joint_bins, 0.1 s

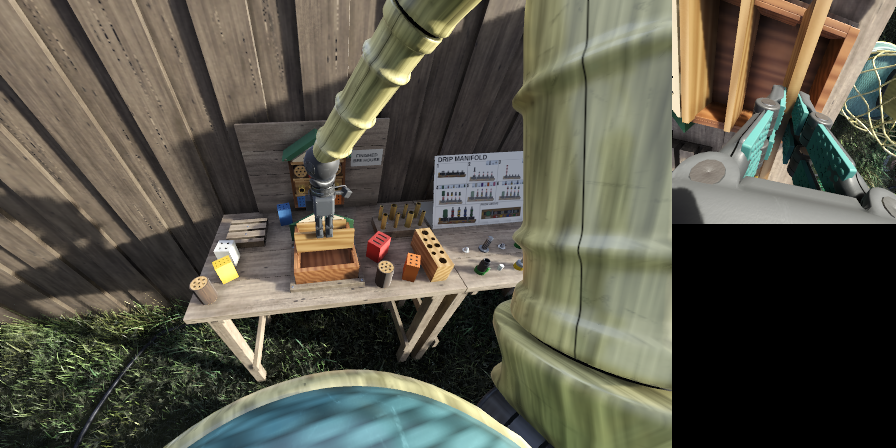R joints 148 7 17 119 -25 -35 130, 633 -124 180, -1 1 -100, -99 15 1, 9. Torso joints 664. Base. Camera 130 -23 669, 72 -20 -67, -27 -96 0

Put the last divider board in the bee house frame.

128 128 128 128 128 129 128 1 128 128 128 128
